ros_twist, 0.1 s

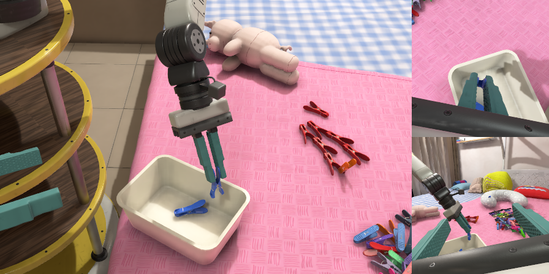R 516 -14 880, 23 97 -7, 95 -21 22, 110. L 524 304 666, 50 -13 -85, -29 -96 -3, 13. Camera 952 -124 1298, -55 51 -66, 68 73 0

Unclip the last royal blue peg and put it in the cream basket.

right_twist: {linear: {x: 0.000, y: 0.000, z: 0.000}, angular: {x: 0.00, y: 0.00, z: 0.00}}
right_gripper: {position: 0.110}
left_twist: {linear: {x: -0.023, y: -0.078, z: -0.200}, angular: {x: -0.05, y: -0.03, z: 0.07}}
left_gripper: {position: 0.009}
